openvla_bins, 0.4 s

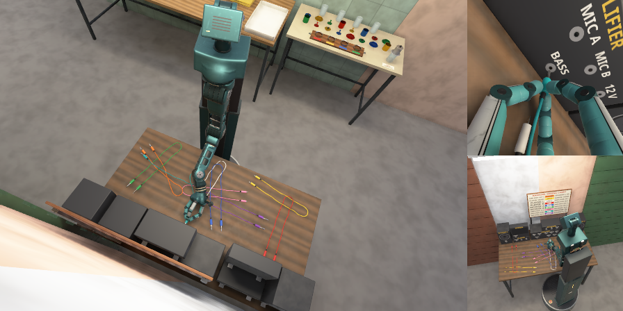R -244 338 1313, -46 86 -22, -78 -50 -37, 8, tips 0 -13 151, 9 5 151, -12 7 152. Base. Camera 1374, 11 -47 -88

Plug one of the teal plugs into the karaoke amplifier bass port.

127 132 124 128 128 128 0 128 128 128 128 128 128 128 128 128 128 128 128
